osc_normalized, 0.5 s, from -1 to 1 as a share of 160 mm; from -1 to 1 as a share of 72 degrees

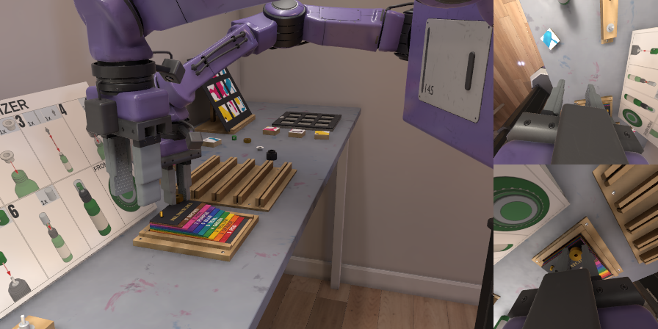R 594 -128 918, 0 1 -100, -79 -61 0, 24. L 629 201 1062, 0 0 -100, 69 -72 0, 42. Base. Camera 553 752 1273, -11 -94 -32, -99 11 -1

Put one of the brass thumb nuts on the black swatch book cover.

[0.000, 0.003, -0.002, 0.001, 0.000, 0.030, 0.18, -0.001, 0.001, -0.002, 0.000, 0.000, 0.000, 0.11, 0.000, 0.000, 0.001]
